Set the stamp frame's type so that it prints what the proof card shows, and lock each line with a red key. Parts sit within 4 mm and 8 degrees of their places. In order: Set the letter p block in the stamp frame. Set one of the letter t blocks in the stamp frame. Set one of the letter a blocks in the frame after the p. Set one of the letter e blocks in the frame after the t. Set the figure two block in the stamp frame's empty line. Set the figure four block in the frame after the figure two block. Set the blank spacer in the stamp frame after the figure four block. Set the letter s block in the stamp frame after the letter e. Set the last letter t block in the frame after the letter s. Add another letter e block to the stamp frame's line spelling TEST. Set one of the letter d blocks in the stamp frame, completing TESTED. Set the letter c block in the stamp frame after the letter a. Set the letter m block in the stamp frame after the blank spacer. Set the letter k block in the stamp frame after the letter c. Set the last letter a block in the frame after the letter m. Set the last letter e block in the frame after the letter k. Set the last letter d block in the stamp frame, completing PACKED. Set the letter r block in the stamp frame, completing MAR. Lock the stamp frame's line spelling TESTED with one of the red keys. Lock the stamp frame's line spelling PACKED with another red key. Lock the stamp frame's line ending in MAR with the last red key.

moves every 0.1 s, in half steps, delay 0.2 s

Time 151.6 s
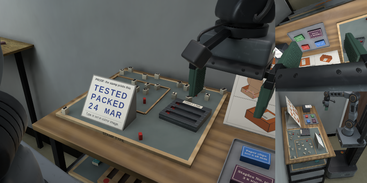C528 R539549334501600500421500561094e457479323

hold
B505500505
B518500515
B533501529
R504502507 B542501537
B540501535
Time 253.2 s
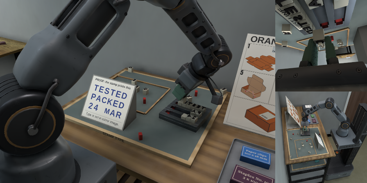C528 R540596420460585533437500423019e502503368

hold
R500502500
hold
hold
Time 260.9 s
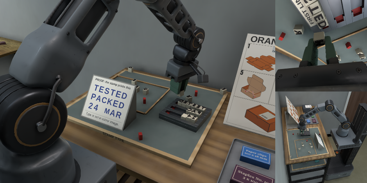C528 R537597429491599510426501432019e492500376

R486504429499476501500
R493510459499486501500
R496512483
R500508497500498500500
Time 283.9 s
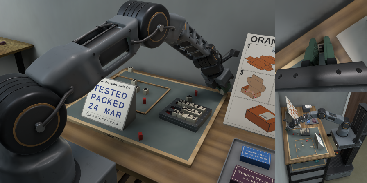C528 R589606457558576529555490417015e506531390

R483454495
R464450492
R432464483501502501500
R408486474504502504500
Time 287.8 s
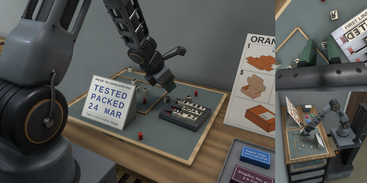C528 R532596442549582531538512408029e478494378

R496502502509552538500
R495504503509558541500
R495504503507564541500
R493504502502568540500
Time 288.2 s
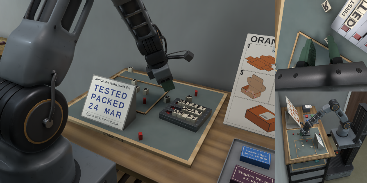C528 R531597443535591522497524403029e480495379

R492502503501570538500
R493504502498570536500
R495502503493568532500
R496502502492562527500
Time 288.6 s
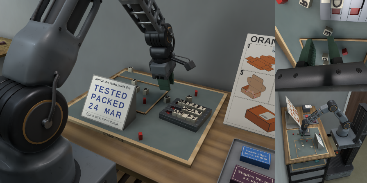C528 R530597443515598510444517419029e483499382

R496504502491550522500
R497508500494532513500
R499510501496514504500
R500508500499504501500
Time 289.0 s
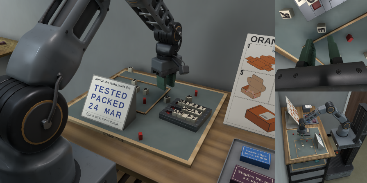C528 R529598444501600501417501444029e487504385

hold
hold
R500500500
hold
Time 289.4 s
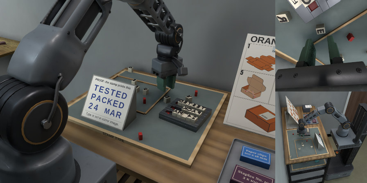C528 R529599444500600500416501446029e487504386

R500510500
R499526499500502500500
R499536499499504501500
R499538499
R500530500
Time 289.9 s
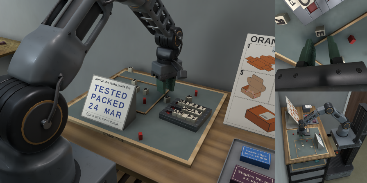C528 R529604444500600500415500447029e488506387

R499522499
R500512500
hold
hold
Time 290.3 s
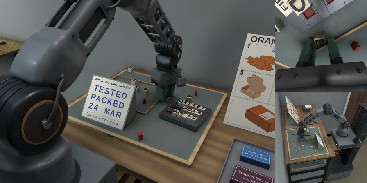C528 R529609444500600500415500447029e489509389

R500500500500500500485
hold
R500502500
hold
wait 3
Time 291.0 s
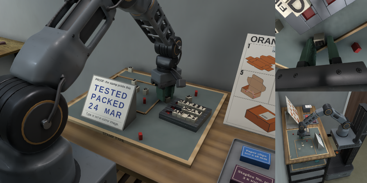C528 R529610444500600500415500447020e489509389

hold
R500500500500500500493
R500500500500500500504
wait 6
R500484500
R500468497
R505452483500492500500
R514448464500482500500
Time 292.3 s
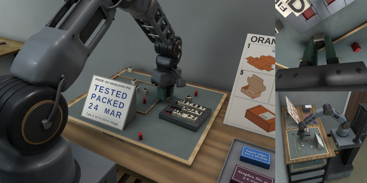C528 R529607444500600500415500447019e489507388

R523460435500468500500
R529480413500456500500
R528494418500458500500
R521502438500468500500
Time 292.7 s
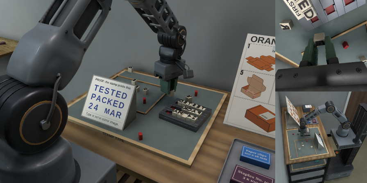C528 R532598433500600500426500433019e488499379

R511508464499482499500
R505510486
R501506499
hold
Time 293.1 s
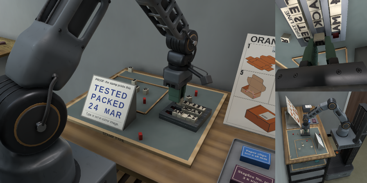C528 R536599422500600500440500420019e489497375

hold
R500510500
R500520500
R501522499
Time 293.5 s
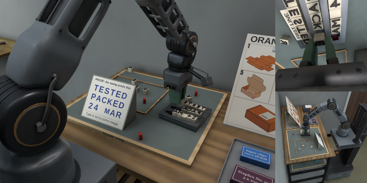C528 R536600422501600500440500420019e489498375

R501518499
R501514499
R501512499
R501512499
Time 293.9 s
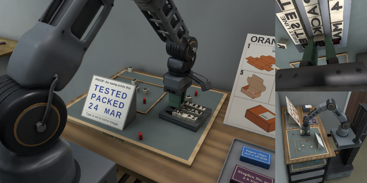C528 R536604422501600500440500420019e491499376

R501512499
hold
hold
hold
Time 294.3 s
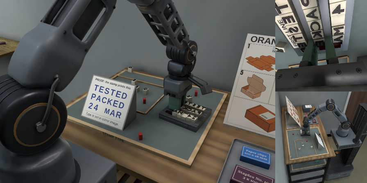C528 R536607421501600500440500420019e492500377

R500500500500500500510
R500500500500500500505
hold
hold
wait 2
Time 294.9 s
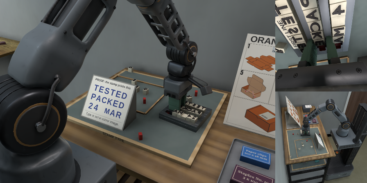C528 R537607421501600500440500420028e492500377

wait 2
R500492500
R500476500
R494466513503506500505
R484464536504516498500
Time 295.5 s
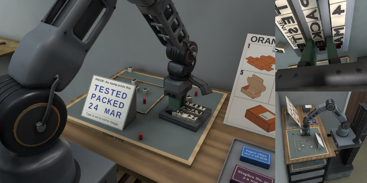C528 R536605421501600500440500420024e491499376

R471470565507530498500
R459484592511542497500
R450496608514550496500
R446500615517554496500
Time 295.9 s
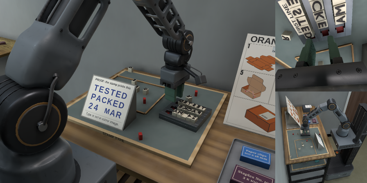C528 R532598431502600504428504431029e486498379

R444498617518556498500
R447498616518554500500
R447498616518554500500
R446498618520554502500
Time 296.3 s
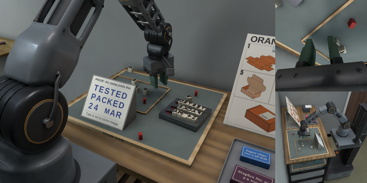C528 R520598456508599514407512465029e481504389

R444496617521554503500
R446498618523554504500
R447498616523552507500
R447498616525552509500
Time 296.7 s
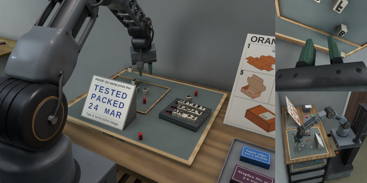C528 R509597481514596524401513506029e475513400

R452498605522546509500
R463500587519538506500
R476504559513526504500
R490508532
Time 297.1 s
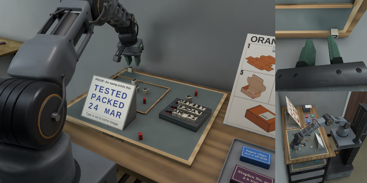C528 R498597504518593533409503542029e469529410

R499508513504502501500
R503504503501500501500
hold
R500500500500500500500
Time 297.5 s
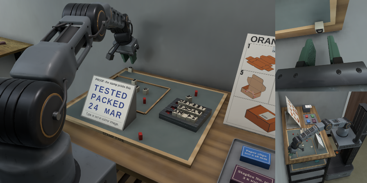C528 R496598510520591536413500549029e468535412

hold
hold
R505516507500504500500
R508532512501508499500
R511538515
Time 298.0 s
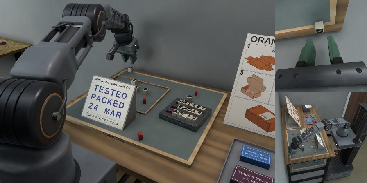C528 R496598511520591535413500550029e469537412

R508530512500504500500
R506524508
R505518507
hold
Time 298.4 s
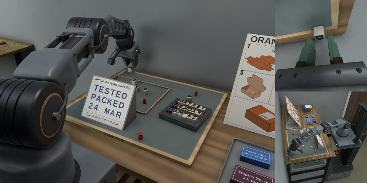C528 R497605513522591535416500553029e469548414

hold
hold
R500500500500500500484
R501502501
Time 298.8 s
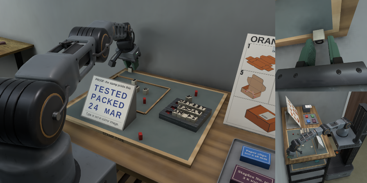C528 R498607514522591535416500554029e469551415

hold
hold
hold
hold
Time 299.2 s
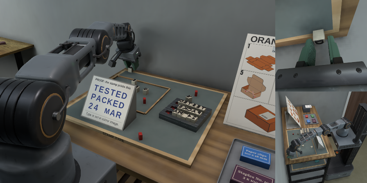C528 R498607514522591535416500554023e469552415

hold
hold
R500500500500500500493
R500500500500500500504
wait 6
R500482500
R500464497499498499500
R506452481497490500500
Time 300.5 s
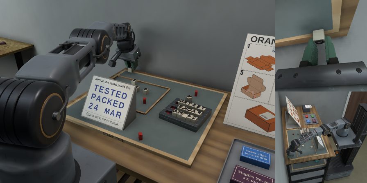C528 R498607514522591534416500554019e469551415

R515454462494482500500
R526464438493472502500
R532484416490462502500
R537496399490454502500
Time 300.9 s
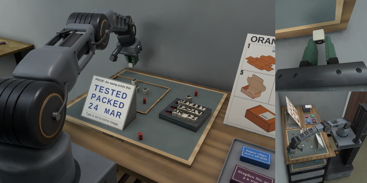C528 R500598509519592534411501545019e472531410

R542500387490448502500
R544500381490444502500
R546500380492442503500
R546500380493442505500
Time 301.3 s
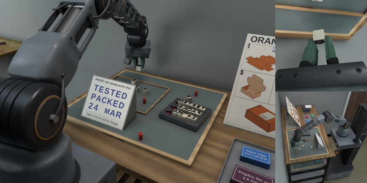C528 R509596487506594533401502511019e478512398

R545500380498442506500
R546498380500442506500
R546498380502442507500
R546500380503442505500
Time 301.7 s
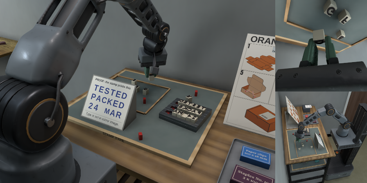C528 R518596461490595530405500469019e485502385

R544500381506442505500
R541500391507446507500
R533502412507456507500
R525508439506470505500
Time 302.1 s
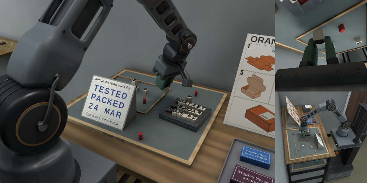C528 R528595436475593527426500432019e492499374

R512512468503484503500
R504512490
hold
R500502500
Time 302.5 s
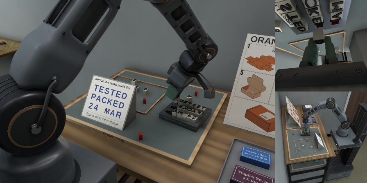C528 R532597425468591525440501420019e496500371

hold
hold
R500510500
R501520499500498500500
R504522498
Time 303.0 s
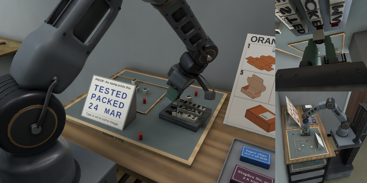C528 R532598425468591525440501420019e496500372

R505516497
R503514497
R501514499
R500514500
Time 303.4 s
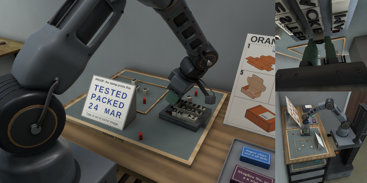C528 R533602424468591524441501419019e498502373

R500512500
hold
hold
hold
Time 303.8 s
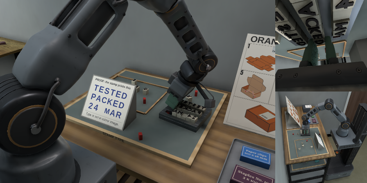C528 R533605424468591524441501419019e499503373

R501500499500500500510
R501500499500500500505
hold
hold
hold
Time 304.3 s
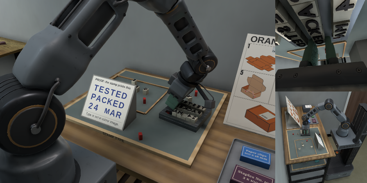C528 R533605424468591524441501419024e499503373

hold
R499492501
R500480503499500499500
R503470505493502496500
R511466512482506490500
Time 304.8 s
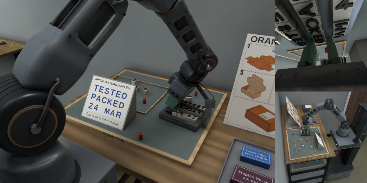C528 R533603424468592524441500419024e498502373

R521474524466512478503
R529490537453518466500
R535502545444520458500
R538504547441522452500
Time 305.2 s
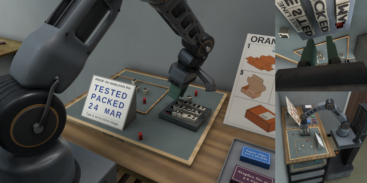C528 R537598429483599504434492426024e494503378

R540502549443524447500
R538500547446522444500
R535500542453518447500
R529502531464514457500
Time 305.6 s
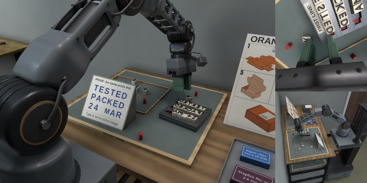C528 R545598439517591463419492442027e492518394

R519504517474510472500
R510508504488504487500
R505508497496500496500
hold
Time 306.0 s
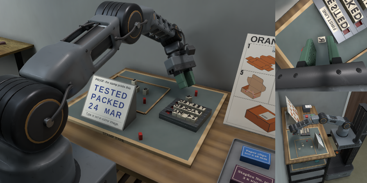C528 R549598444532577444414500450027e492534402

hold
hold
hold
R505514491500502500500
R509526481501504501500
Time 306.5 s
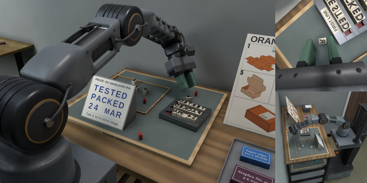C528 R550599443532576444414500450027e492534402

R510532477
R509526481501502499500
R506520487
R505512491500500500486
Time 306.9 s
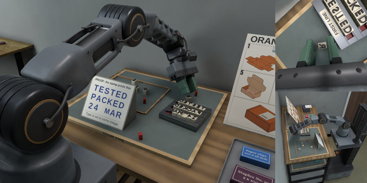C528 R551604439531577444413500451027e494534401

R504506496
R503504497
hold
hold
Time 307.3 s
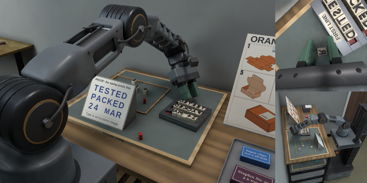C528 R552606438531577444413500451021e494534401

hold
R500500500500500500493
R500500500500500500504
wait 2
R500484500
R499464499501502499500
R496452496508512497500
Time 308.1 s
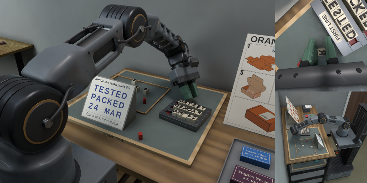C528 R552605438531577444413500451019e494534401

R491452492518522495500
R487470488531540493500
R481488483538554491500
R478500480539564492500
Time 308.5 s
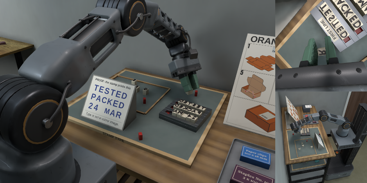C528 R551596436526583450406510468019e493523397

R476500482539568495500
R476500482537570498500
R476500482533570500500
R476500482529572504500
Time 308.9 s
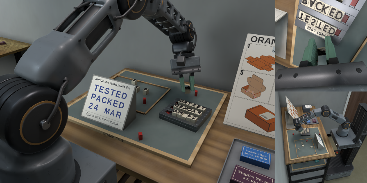C528 R546596432509594467403516520019e494513389

R476500482527574508500
R476500482523574513500
R476498482519574514500
R478496483517574517500
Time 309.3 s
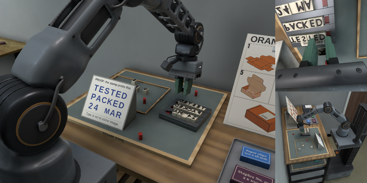C528 R540597428491599487428503569019e494506382

R476496482513574522500
R476498482509572526500
R476498482507572531500
R476496482505572534500
